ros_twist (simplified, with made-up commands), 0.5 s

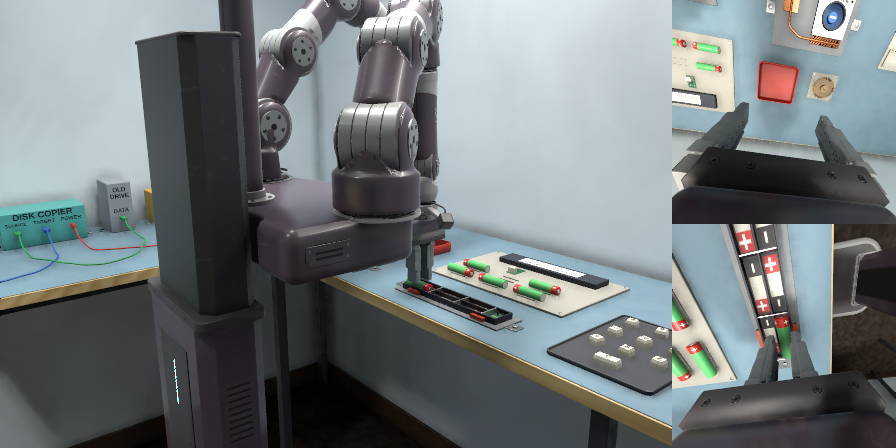R 310 -7 34, 1 0 -100, -100 -3 -1, 21. L 503 236 236, 0 0 -100, 0 100 0, 94. Base. Camera -461 -868 431, 54 81 -24, 83 -56 -3

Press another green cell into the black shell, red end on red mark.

right_twist: {linear: {x: 0.167, y: 0.020, z: 0.021}, angular: {x: 0.00, y: 0.00, z: 0.00}}
right_gripper: {position: 0.029}
left_twist: {linear: {x: 0.001, y: 0.000, z: 0.000}, angular: {x: 0.00, y: 0.00, z: 0.00}}
left_gripper: {position: 0.094}
cmd_vel: {linear: {x: 0.000, y: 0.000}, angular: {z: 0.000}}
